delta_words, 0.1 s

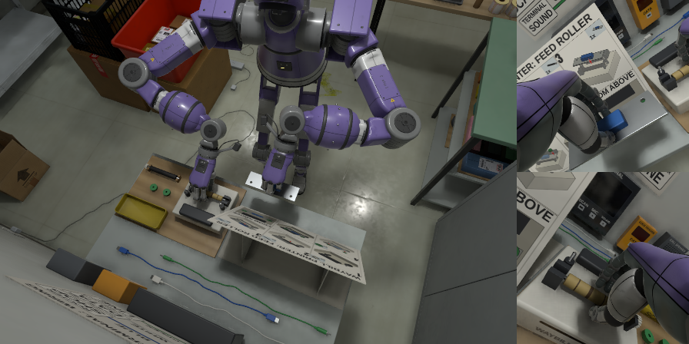R -234 1006 435, -9 97 -21, -39 -23 -89, 29, tips 15 25 124, 23 69 126, 6 69 125, -10 40 66. L -14 920 422, -3 100 -6, 39 7 92, 18, tips 15 -29 123, 23 -62 125, 6 -62 125, -10 -42 56. Base. Camera 1086, -5 89 45, 100 6 0

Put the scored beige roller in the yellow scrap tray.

R right 0 close 5t500504500i500495500m500497500r500500500 L right 0 close 15t503474491i498512496m500512495r500501500 B500500500
